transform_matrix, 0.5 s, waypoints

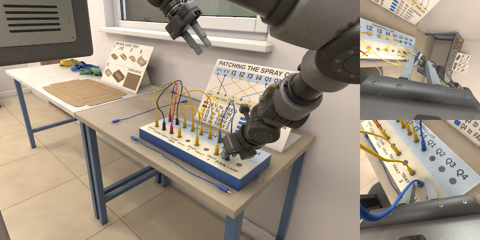R 495 -247 808, 27 58 -77, 91 -42 0, 26. L 519 -102 1108, 26 -62 -74, 1 -77 64, 30. Base. Camera -83 -601 1208, 65 64 -40, 70 -71 1
right matrix: 0.324 0.908 0.266 0.495 0.695 -0.420 0.584 -0.247 0.641 -0.004 -0.767 0.808; gripper: 0.026
left matrix: 0.966 0.005 0.259 0.519 0.170 -0.766 -0.620 -0.102 0.195 0.643 -0.741 1.108; gripper: 0.030
base: 0.000 0.000 0.000

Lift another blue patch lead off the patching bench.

right matrix: 0.249 0.946 0.209 0.464 0.726 -0.325 0.606 -0.317 0.641 0.001 -0.767 0.951
left matrix: 0.967 0.031 0.251 0.533 0.146 -0.880 -0.452 0.083 0.207 0.474 -0.856 1.067
